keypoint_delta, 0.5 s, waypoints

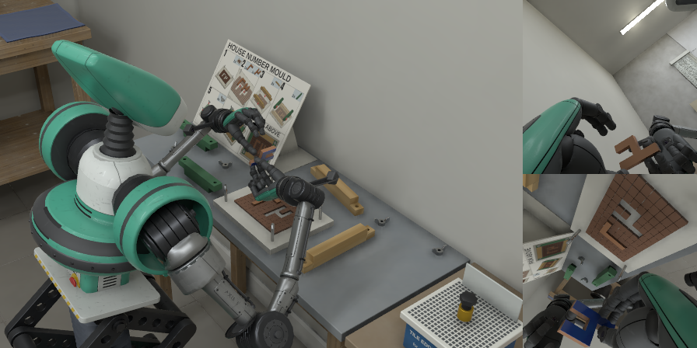R -7 905 1433, -55 -31 78, -18 95 25, 7, tips 14 35 125, 24 57 125, 6 57 126, -10 43 56, -22 42 51. L -13 873 1496, 56 33 -76, -21 94 25, 53, tips 15 -12 125, 24 -81 126, 6 -81 125, -10 -40 66, -21 -39 60. Base. Camera 1089, 0 55 84, 100 0 0

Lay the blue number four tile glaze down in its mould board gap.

R500499500498508502500494498t502513496i499493498m500495498r500500500l500500500 L527508468496502499492503494t500501500i500500500m500500500r500500499l500500500 B500500500
